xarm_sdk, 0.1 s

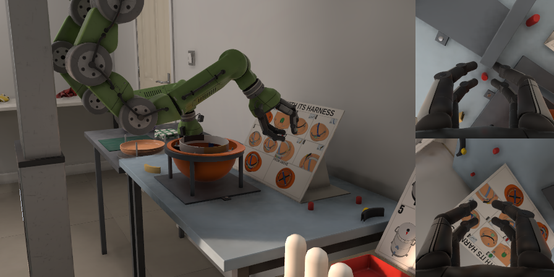R 554 -245 1031, 62 -15 -77, -54 63 -56, 25, tips 18 -20 147, 18 20 147, -18 20 147, -18 -20 146. L 444 202 866, 18 11 -98, 50 -87 0, 25, tips 18 20 146, 18 -21 146, -18 -21 146, -18 20 147. Base. Camera -187 -1293 1293, 41 89 -22, 91 -42 -2
right.set_servo_cartesian([553.9, -244.6, 1030.9, -144.0, 17.9, -126.9])
right.set_gripper_position(168)
right.move_thumb(18.5, -20.4, 146.7)
right.move_index(18.4, 20.5, 146.9)
right.move_middle(-18.4, 20.4, 146.5)
right.move_ring(-18.4, -20.5, 146.5)
left.set_servo_cartesian([443.9, 201.8, 865.6, -180.0, -12.3, 30.0])
left.set_gripper_position(171)
left.move_thumb(18.4, 20.3, 146.5)
left.move_index(18.4, -21.0, 146.3)
left.move_middle(-18.4, -20.7, 146.4)
left.move_ring(-18.4, 20.2, 146.8)
base.move(0.0, 0.0, 0.0)

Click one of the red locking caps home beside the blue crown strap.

right.set_servo_cartesian([575.1, -294.8, 1032.4, -139.7, 25.1, -130.7])
right.set_gripper_position(169)
right.move_thumb(18.5, -20.5, 146.3)
right.move_index(18.4, 20.9, 146.8)
right.move_middle(-18.4, 20.9, 146.8)
right.move_ring(-18.4, -21.4, 146.1)
left.set_servo_cartesian([444.0, 201.9, 865.3, -179.9, -12.2, 30.0])
left.set_gripper_position(169)
left.move_index(18.4, -21.7, 146.6)
left.move_ring(-18.4, 21.0, 146.8)
base.move(0.0, -0.1, 0.0)
